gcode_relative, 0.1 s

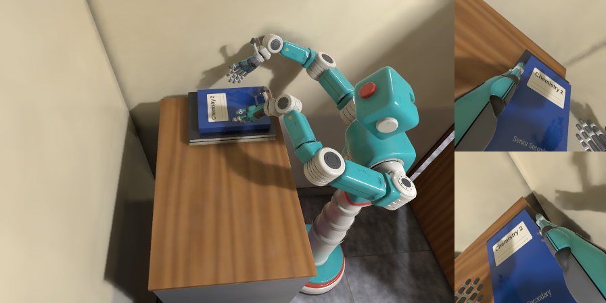R 420 -316 127, 46 85 -26, 63 -52 -58, 13, tips 37 68 49, 17 95 64, 4 87 80, -10 81 76, -25 72 65. L 418 -181 129, 37 -89 -25, -69 -45 57, 14, tips 36 -69 49, 18 -95 64, 4 -90 77, -10 -84 74, -24 -71 65. Camera 531 514 824, -5 -59 -81, -100 8 0

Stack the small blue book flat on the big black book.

T1 G91 G1 X-8.1 Y0.4 Z12.3 A0.0 B0.0 C0.0 S18.1
T1 M100 (middle) -0.8 3.5 -2.6
T1 M100 (ring) -0.7 3.7 -3.3
T1 M100 (little) -0.7 1.9 -1.8
T2 G91 G1 X-7.6 Y-1.1 Z12.5 A0.0 B0.0 C0.0 S17.9
T2 M100 (middle) 0.3 -2.4 -0.8
T2 M100 (ring) -0.2 -3.5 -3.7
T2 M100 (little) -0.6 -3.2 -3.1
